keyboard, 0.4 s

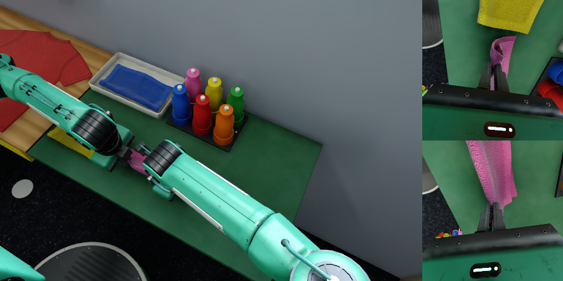R -60 753 308, 7 99 16, 47 -17 87, 5. L -217 754 385, 9 98 16, 46 -18 87, 7. Base. Camera 841, 3 86 51, 100 -4 0

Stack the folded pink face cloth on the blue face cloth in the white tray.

R> d12 r48 w24 i2 l1 x5 L> d12 r48 w25 i2 l1 x2
